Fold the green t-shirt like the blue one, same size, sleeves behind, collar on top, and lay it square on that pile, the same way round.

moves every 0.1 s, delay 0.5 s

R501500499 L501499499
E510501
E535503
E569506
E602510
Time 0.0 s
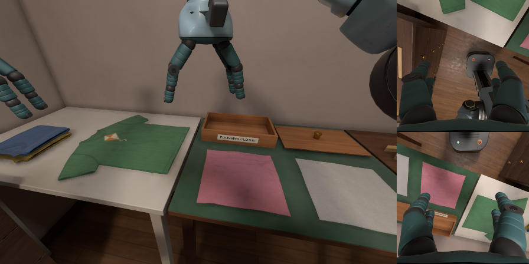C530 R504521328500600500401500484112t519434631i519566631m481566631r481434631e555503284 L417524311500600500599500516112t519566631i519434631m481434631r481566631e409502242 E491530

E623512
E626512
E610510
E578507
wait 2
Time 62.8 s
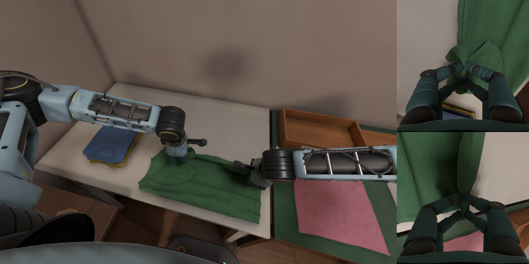C552 R554637311510594533526466590000t519490629i519506627m481509628r481493628e610548270 L486629327501598521496521402000t518509628i519493627m481491628r481507628e413553312 E514552

R498503492502499499500 L497509487500491500500e502506501
R498503493 L497509489500492500500
R498503493502500499500 L497509490500493500500
R498503493 L497509491500494500500
R498503493 L497509492500494500500
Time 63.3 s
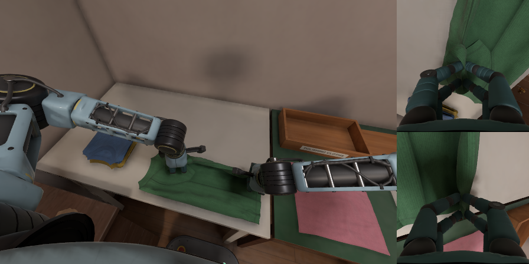C552 R553638308511592538525461588000t519490629i519506627m481509628r481493628e610549270 L484633320497598521513521403000t518509628i519493627m481491628r481506628e414555312 E514552

R499503494501500500500 L497509492500495500500
R499503495 L498508493500495500500
R499503496 L499507495
R499502497 L499504496500498500500
hold
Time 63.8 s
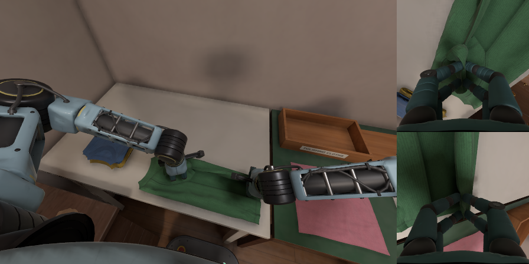C552 R552640305512591540525459588000t519490629i519506627m481509628r481493628e610551271 L483637316495598520523521405000t518509628i519493627m481491628r481506628e414558313 E514552

hold
hold
hold
hold
hold
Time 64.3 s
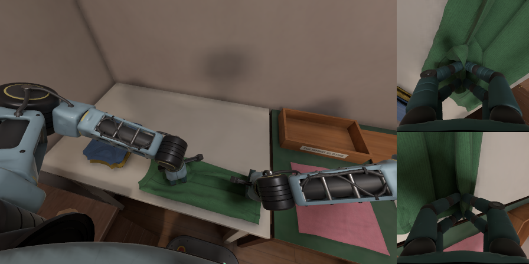C552 R551641304512591540525458587000t519490629i519506627m481509628r481493628e609552271 L482640314494598520529521406000t518509628i519493627m481491628r481506628e415559313 E514552

R499500496498500501500t500519490i500474484m500471482r500527483 L501500496499499500500t500482491i500525484m500527483r500474483
R499500493496499502500t500516492i500478487m500475485r500523486 L502500494498499499500t500485493i500521488m500524487r500478487
R498500491494499503500t500511495i500485492m500482491r500516492 L503500492497499499500t501490496i500515493m500517492r500485492
R499500492493500503500t500499500i500501500m500498499r500500499 L502499493497500499500t501502500i500499500m500501499r500501499
R498500493492500502500t500491502i500513503m500509502r500489503 L502499493496500499500t501510502i500488503m500490502r500512502
R499499494492500502500t500489502i500515503m500512502r500486503 L501499494496500499500t500512503i500486504m500488503r500514503
R498498494492500502500t500488502i500516503m500515502r500484503 L501499494496500499500t500513502i500484503m500485503r500516503
R498498494492500502500t500494501i500509502m500509501r500491501e500494500 L501499494496500499500t500507501i500491501m500491501r500509502
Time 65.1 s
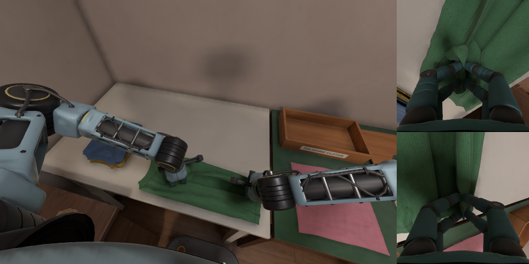C552 R551641302510592537525462589000t519490629i519506627m481509629r481493628e610552270 L483640313494598518529519406000t518509628i519493628m481492628r481507628e415560313 E514552

R498498493492500502500t500495500i500507501m500507501r500493500e500494500 L502498494497500499500t500506500i500493500m500493500r500507500
R498498493492500502500t500495500i500506500m500506500r500494500e500495500 L502498495496500499500t500505500i500494500m500494500r500505500
R498498493492500503500t500495500i500506500m500505500r500495500e502496498 L502498495496500498500t500505500i500495500m500494500r500505500
R498497494492500503500t500495500i500506500m500505500r500495500 L501498495496500498500t500505500i500494500m500494500r500505500
R499497494492500502500t500495500i500505500m500505500r500495500 L501498494t500504500i500495500m500495500r500505500
